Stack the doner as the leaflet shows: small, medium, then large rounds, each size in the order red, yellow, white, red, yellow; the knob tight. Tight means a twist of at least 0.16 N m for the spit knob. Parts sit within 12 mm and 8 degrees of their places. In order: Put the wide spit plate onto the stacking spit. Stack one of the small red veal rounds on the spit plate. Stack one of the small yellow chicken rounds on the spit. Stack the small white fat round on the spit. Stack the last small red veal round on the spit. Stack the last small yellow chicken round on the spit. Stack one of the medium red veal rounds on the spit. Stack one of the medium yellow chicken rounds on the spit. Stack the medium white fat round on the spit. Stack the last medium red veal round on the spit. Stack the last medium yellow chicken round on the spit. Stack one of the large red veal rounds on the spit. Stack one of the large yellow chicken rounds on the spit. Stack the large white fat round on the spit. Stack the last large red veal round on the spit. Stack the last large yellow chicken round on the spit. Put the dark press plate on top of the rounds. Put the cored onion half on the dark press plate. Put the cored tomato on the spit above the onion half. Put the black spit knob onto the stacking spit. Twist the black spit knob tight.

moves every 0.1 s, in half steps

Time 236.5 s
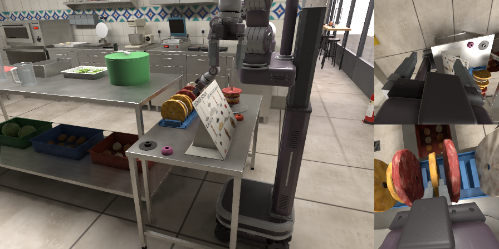C525 R504630655439577521533500594015e546517640 L531544458495600492425501566094e566449512

R502500501
R502494501
R502462501
R502426501501500503500
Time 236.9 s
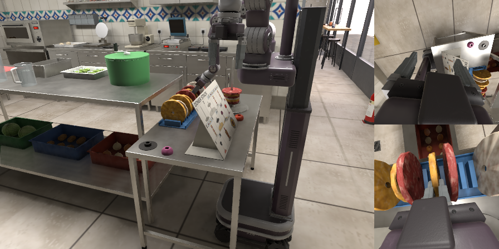C525 R505625656440577521533500594015e546514640 L531544458495600492425501566094e566449512

R514396496501500505500
R527380490502500508500
R538378487505500512500
R547382486505500515500
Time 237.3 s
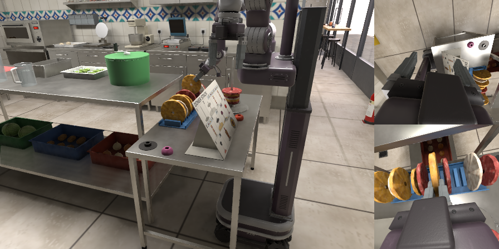C525 R511600653435572523533500594015e555493636 L531544458495600492425501566094e566449512

R556384484502500517500
R560392484498500520500
R564406493482504527500
R566418506465508533500
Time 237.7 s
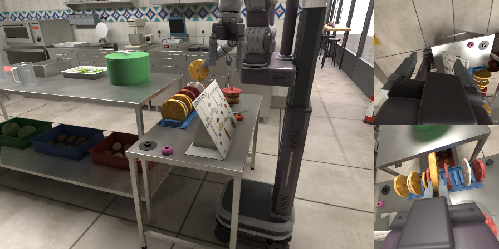C525 R525578650424562518534514593015e573475634 L532544458495600492425501566094e566449512

R566432517456510532500
R566442526451512529500
R568448530448514530500
R574452531447514532500
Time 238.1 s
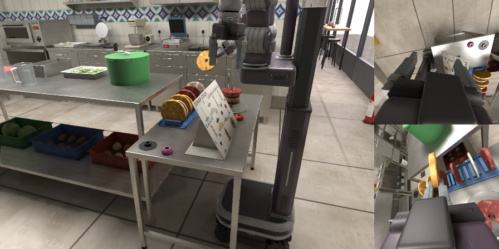C525 R541566656413549505534553577015e591470644 L532544458495600492425501566094e566449512

R586456531444514532500
R595462532440514532500
R603468525440514532500
R607474518441514530500
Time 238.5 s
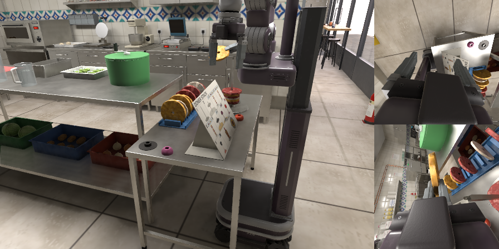C525 R562559661404528497524587543015e614474656 L532544458495600492425501566094e566449512

R606492513441514530500
R601510510442512529500
R578526508453510521500
R551532504466508515500
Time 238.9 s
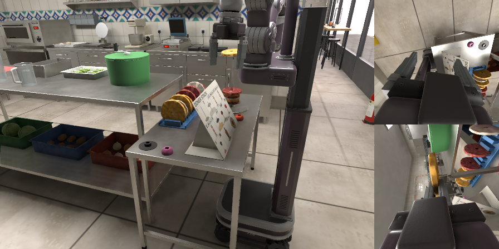C525 R582562663400509498509599505015e637487661 L532544458495600492425501566094e566449512

R524520502482504508500
R504506500
hold
hold
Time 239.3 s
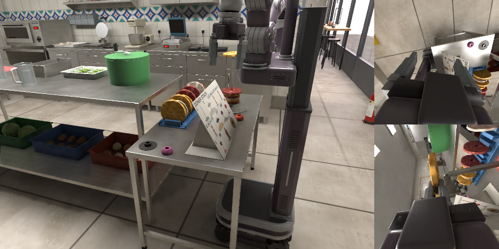C525 R584564664400507499507600500015e641492662 L532544458495600492425501566094e566449512

R500506500499500502500
R500516500
R500530500
R500548500
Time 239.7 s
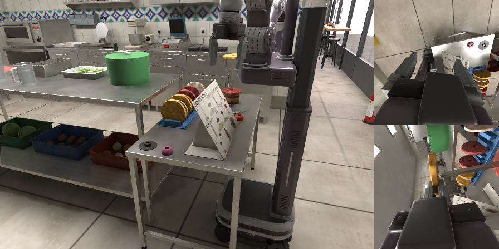C525 R584568664400507499507600500015e642496664 L532544458495600492425501566094e566449512

R498578499
R497606498
R498622499
R498628499
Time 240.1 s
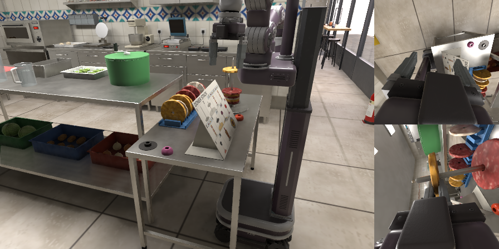C525 R584593664400506498506600500015e646518669 L532544458495600492425501566094e566449512

R497626498
R495618497
R497590498
R498562499499502497510
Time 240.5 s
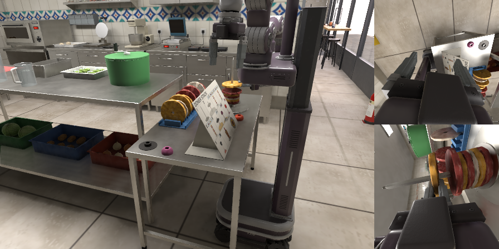C525 R584616664400506499506600500016e646543669 L532544458495600492425501566094e566449512

R498534499499500497505
R498512499
R498502499
hold
hold
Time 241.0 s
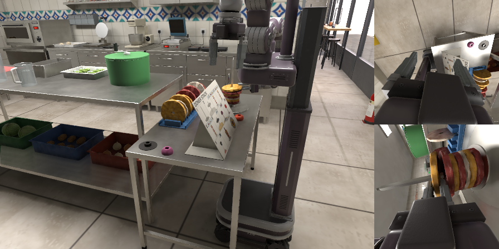C525 R584619664400507498507600500020e645547668 L532544458495600492425501566094e566449512

hold
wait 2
R525496501
R548490505503500499500
R544464521508496491500
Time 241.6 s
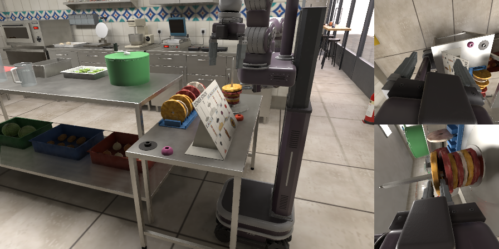C525 R589618664400507499507600500020e649546666 L532544458495600492425501566094e566449512

R518436536514492480500
R477420544519488474500
R439414546522486474500
R420412539523486472500
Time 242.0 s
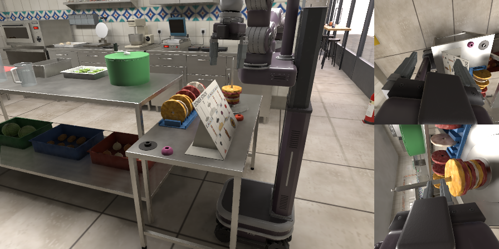C525 R586603673403525493524596514020e640520673 L532544458494600492425501566094e566449512

R413414531523488472500
R407418518525488473500
R402424506527488474497
R396432493528490472500
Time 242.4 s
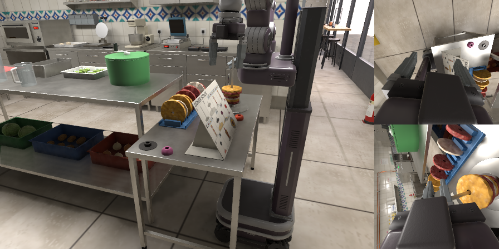C525 R565585678412547492542584534018e615490671 L532544458495600492425501566094e566449512

R392442479529490473500
R391462465528488475500
R391484449528488475500
R398510432526488476500
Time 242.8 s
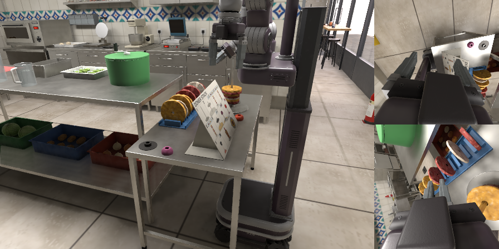C525 R541577671424565497554564554017e591473655 L532544458495600492425501566094e566449512

R410530420525488477500
R418542413522488478497
R426548409520488477500
R431552407518486476500
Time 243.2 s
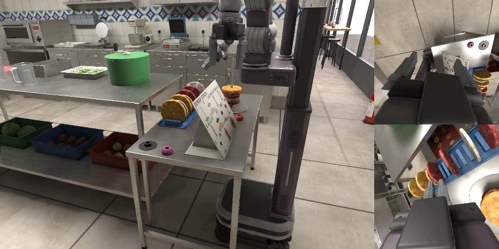C525 R522586653437578503558544568014e571474639 L532544458495600492425501566094e566449512

R432554405518484476500
R433554404517482475500
R434552402513480473500
R432550398507476472500
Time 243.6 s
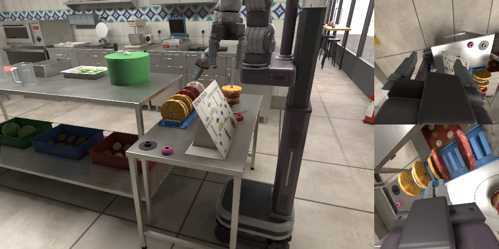C525 R507598632452588507556524579014e556482622 L532544458495600492425501566094e566449512

R433548401504474472500e446550438 Le501500498
R437546413504472472500e465562445 Le501500498
R446542422508470474500e465564452 Le501500498
R457536434511472481500
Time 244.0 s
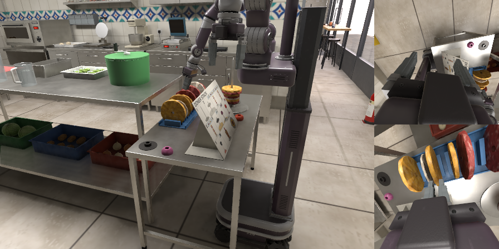C525 R493608613471596503542510590014e547495610 L531544458495600492425501566094e566449512

R469528454512478486500
R483516474510488494500
R494506490
R500498500502498501500
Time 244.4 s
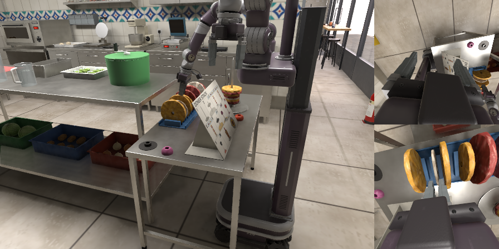C525 R488612606477597508533500594014e542501605 L531544458495600492425501566094e566449512

R502498501
hold
hold
hold
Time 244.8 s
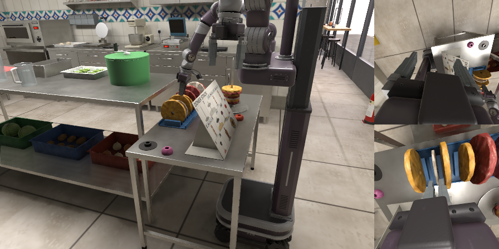C525 R488612606477597508532500595014e542501605 L531544458495600492425501566094e566449512

hold
R504498505
hold
R503498502
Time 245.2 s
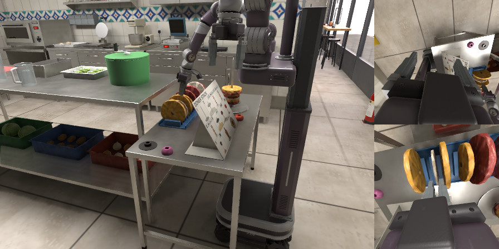C525 R488612607477597508532500595014e542501605 L531544458495600492425501566094e566449512

hold
hold
R496512500
R490526501
R486548504
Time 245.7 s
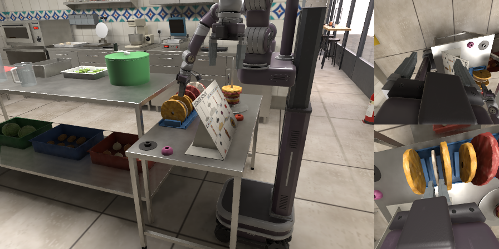C525 R487615606477597508532500595014e541504605 L532544458495600492425501566094e566449512

R485560505
R487556506
R493540505
R498522503
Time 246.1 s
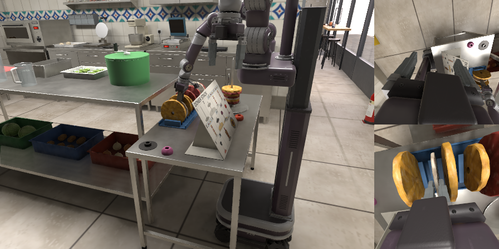C525 R483627607477597508532500595014e537515605 L531544458495600492425501566094e566449512

R501506503499500502486
R502500501
hold
hold
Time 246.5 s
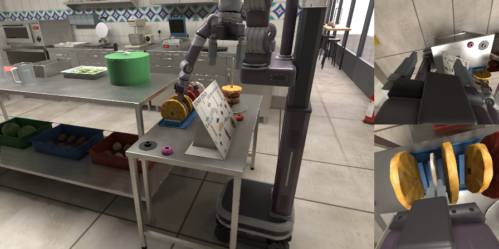C525 R483628607477597508532500595008e537516605 L531544458495600492425501566094e566449512

R502492501
R502460501
R502420501
R508390498501500498500
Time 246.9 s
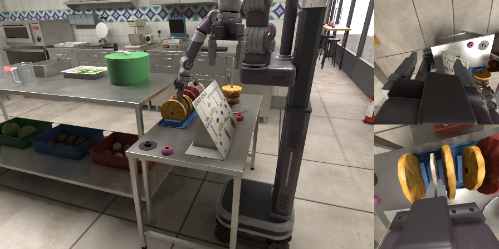C525 R483620607476597508532501595008e539508605 L531544458495600492425501566094e566449512

R516372496499500497500
R526366494498500496500
R535372492
R550390494493506508500
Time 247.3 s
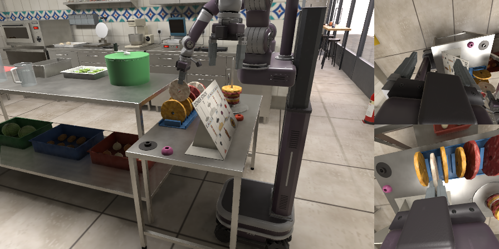C525 R488592606477597507532501595008e549486605 L531544458495600492425501566094e566449512

R562414504486512520500
R570448527482522531500
R567476548483528537500
R550490550490524529500
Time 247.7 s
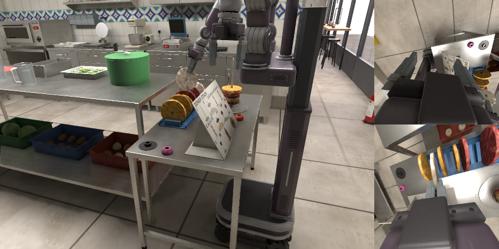C525 R502580610456590501544520588008e568473609 L532544458495600492425501566094e566449512

R534494538492516518500e525484517 Le500500500
R526494531492510514500e513488517
R523494527493510512500e512490516 Le498500499
R524494530495510513500e511492513
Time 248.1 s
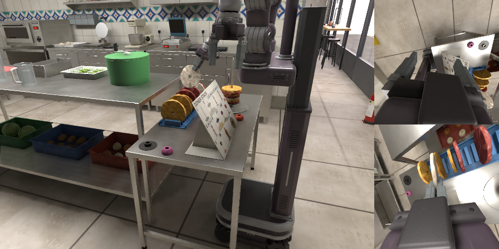C525 R508579617446584501549531582008e573470613 L531544458495600492425501566094e566449512

R526494531495510513500e506494517 Le500500500
R541484554488514521500e507486536 Le500502500
R562474580476518530500e525486565
R575464590467520534500e540492583 Le498498499
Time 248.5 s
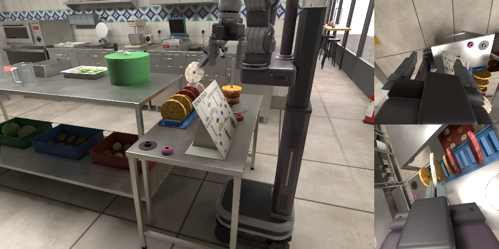C525 R517576629433574498550547573008e576467622 L531544458495600493425501566094e566449512

R580458586465520533500
R583456580466518531500
R589454577465518533500
R599456569465518533500
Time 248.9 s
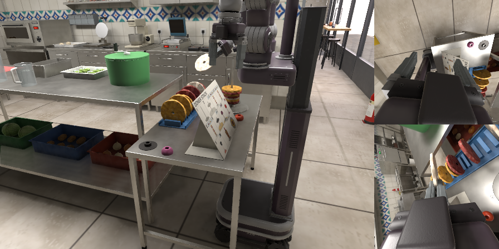C525 R536566647416554491543575550008e590467641 L532544458495600492425501566094e566449512

R606462561465518533500
R614470554465518533500
R618478548467516534500
R621492538469516533500
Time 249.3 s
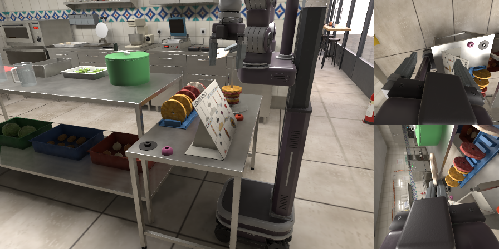C525 R561559658405529492526594523008e615474655 L532544458495600492425501566094e566449512

R620508532470516531500
R594524525473514526500
R563536515480510518500
R533530507488506509500
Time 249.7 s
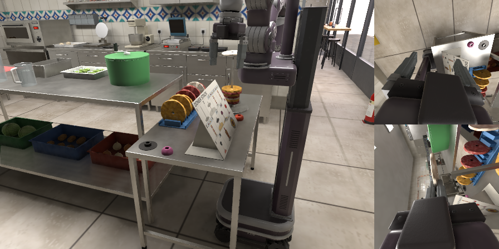C525 R583563663400508498508600502008e639490660 L532544458495600492425501566094e566449512

R510516503
hold
hold
hold
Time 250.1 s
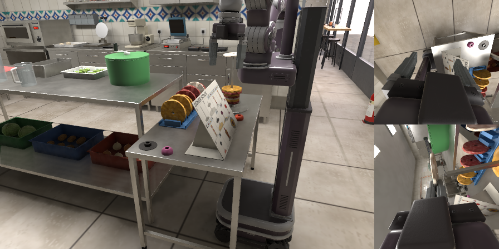C525 R584565664400507499507600500008e640493661 L532544458495600492425501566094e566449512

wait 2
R496500500
hold
R498498499
hold
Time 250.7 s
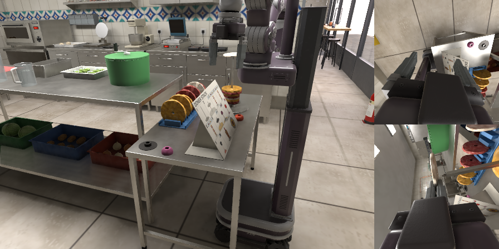C525 R584565664400507499507600500008e640493661 L532544458495600492425501566094e566449512

hold
R500506500501500503500
R502514501
R500528500
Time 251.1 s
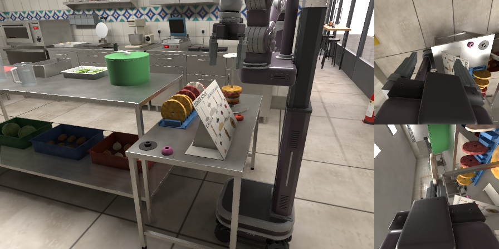C525 R585567664400506499506600500008e641495662 L532544458495600492425501566094e566449512

R498546499
R498572499
R498596499
R498614499
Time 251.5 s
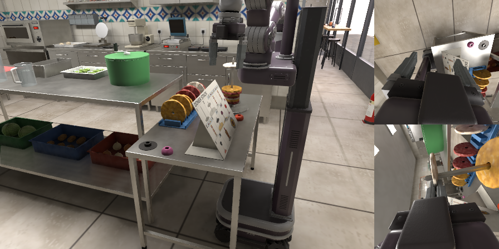C525 R584582664400505498505600500008e644511666 L532544458495600492425501566094e566449512

R498622499
R498620499499502497500
R498610499
R498586499
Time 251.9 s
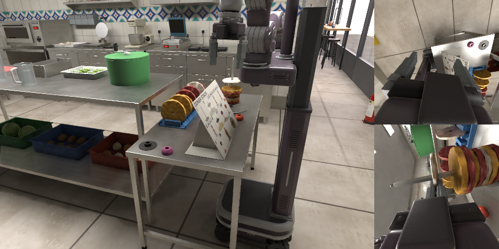C525 R584610664400505499505600500008e645537668 L532544458495600492425501566094e566449512

R498558499500500496510
R497530498499500497506
R498510499
hold
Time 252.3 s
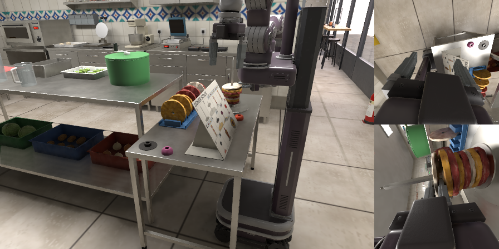C525 R584616664400506499506600500014e645544667 L532544458495600492425501566094e566449512

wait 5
R498498499
hold
hold
R523498500
R549492503503500499500
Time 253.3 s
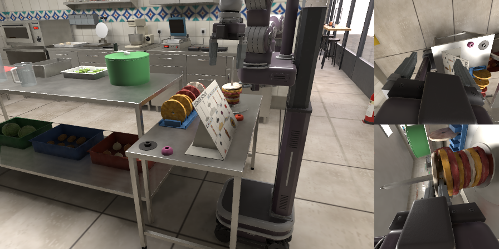C525 R586616663400507499507600500014e646544666 L532544458495600492425501566094e566449512

R550478517511494488500
R535464532522486478500
R496462544531480470500
R455468550536476465503
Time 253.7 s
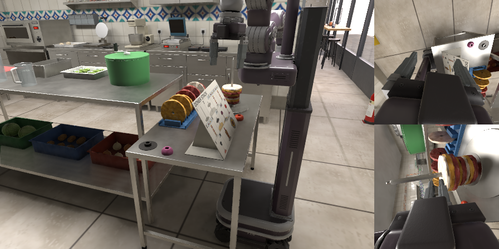C525 R593610670403522492521597516014e646529669 L532544458494600492425501566094e566449512

R426480552537476464500
R413494551540476463503
R405504549542476464500
R401512547543478465500
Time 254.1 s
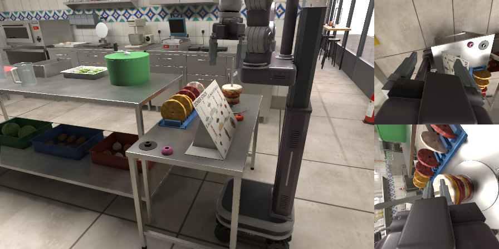C525 R575608681415551486539579548018e621511677 L532544458495600492425501566094e566449512

R399520548547478467500
R396526548549478468500
R393530549549478468500
R391532548550478469503
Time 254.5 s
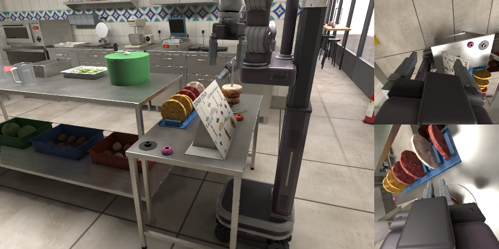C525 R552613692432573495544546578018e594505676 L532544458495600492425501566094e566449512

R392532546551478472500
R398530545550478473500
R416524537541482477500e426524460 Le500502500
R439518525531488483500
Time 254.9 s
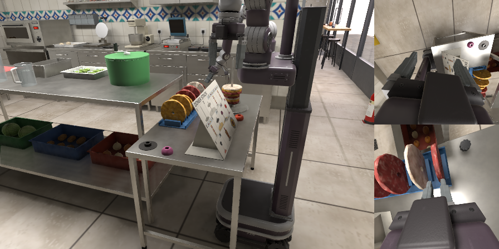C525 R530620702447584512535509593021e574509669 L531544458495600492425501566094e566449512

R469508514517494491500
R491500504
hold
hold
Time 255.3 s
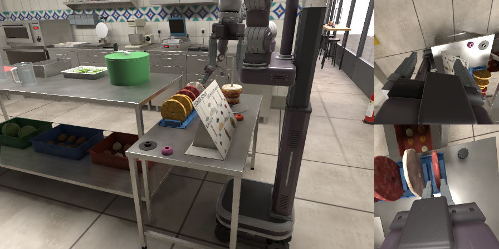C525 R526621703450585516532501595021e570510667 L532544458495600492425501566094e566449512

hold
hold
hold
R503500499
hold
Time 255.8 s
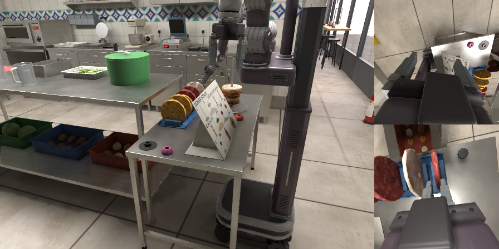C525 R526621704450585517533501595021e571510667 L532544458495600492425501566094e566449512

hold
hold
R495510504
R491522508
R486528508
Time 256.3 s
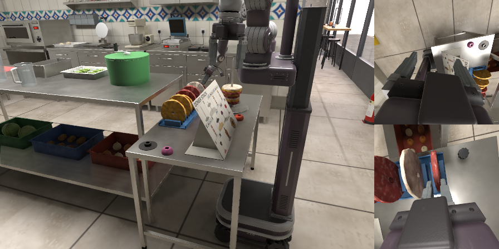C525 R525623705450585516532501595021e570513668 L532544458495600492425501566094e566449512

R485528505
R488522505
R491516504
R495508501
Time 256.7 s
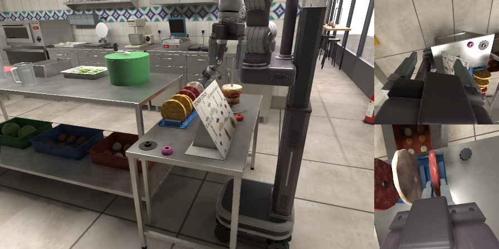C525 R522629706450585516532501595021e567519669 L532544458495600492425501566094e566449512

R497502501503502499479
hold
R501498498500500500500
hold
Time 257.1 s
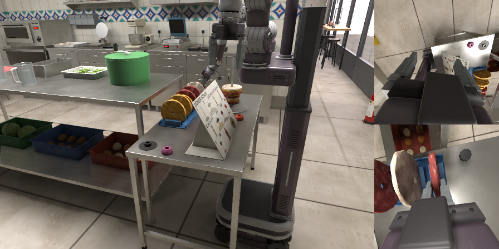C525 R521629706451585517533500594021e567519668 L532544458495600492425501566094e566449512

hold
hold
R501492498
R503460499
